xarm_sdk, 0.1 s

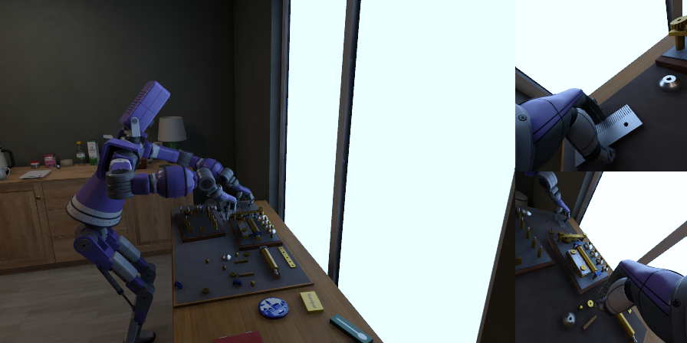R 471 -427 206, 0 0 -100, 87 50 0, 0, tips 15 42 124, 17 54 126, 7 44 68, -10 41 60. L 677 148 27, 3 0 -100, -100 5 -3, 52, tips 15 -7 124, 24 -74 125, 7 -74 125, -10 -40 66. Base. Camera 294 -1657 748, 24 93 -27, 97 -25 0
right.set_servo_cartesian([470.9, -427.2, 205.5, 179.9, 0.1, 120.1])
right.set_gripper_position(0)
right.move_thumb(14.8, 42.2, 123.7)
right.move_index(16.7, 53.9, 125.8)
right.move_middle(6.7, 43.8, 68.4)
right.move_ring(-10.3, 41.2, 60.3)
left.set_servo_cartesian([677.3, 148.1, 27.1, -178.2, 0.0, -93.0])
left.set_gripper_position(460)
left.move_thumb(14.8, -7.5, 124.0)
left.move_index(23.7, -74.5, 125.5)
left.move_middle(6.5, -74.4, 125.5)
left.move_ring(-10.1, -40.1, 66.1)
base.move(0.0, 0.0, 0.0)

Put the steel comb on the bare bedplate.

right.set_servo_cartesian([471.3, -427.0, 205.8, 179.9, 0.1, 120.1])
right.move_thumb(14.9, 45.3, 122.1)
right.move_index(17.1, 50.9, 124.8)
right.move_middle(6.7, 43.8, 68.9)
right.move_ring(-10.3, 41.2, 60.2)
left.set_servo_cartesian([676.8, 148.5, 23.5, -177.9, 0.0, -92.9])
left.set_gripper_position(385)
left.move_thumb(15.2, -16.5, 124.0)
left.move_index(23.6, -73.2, 124.5)
left.move_middle(6.5, -73.2, 124.5)
left.move_ring(-10.1, -40.1, 64.1)
